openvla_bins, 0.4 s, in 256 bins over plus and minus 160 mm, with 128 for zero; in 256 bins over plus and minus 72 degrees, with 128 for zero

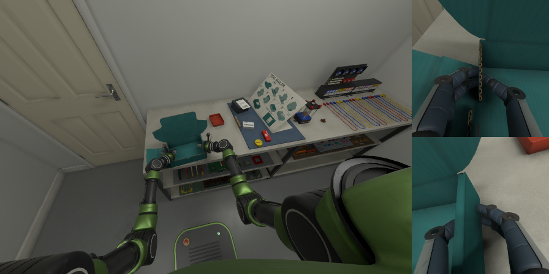R -19 46 997, -30 -10 95, 95 -12 29, 6, tips 0 -20 143, 12 1 145, -12 6 142. L -256 96 961, -21 -23 95, 97 -20 16, 0, tips 0 6 143, 12 -9 145, -12 -8 146. Base. Head -12 52. Camera 843, 0 -62 -79

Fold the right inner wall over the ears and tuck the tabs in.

128 132 131 142 144 117 0 128 127 129 128 127 128 128 128 129 128 128 128 128 128 128 1 128 128 128 128 128 128 128 128 128 128 128 128 128 128
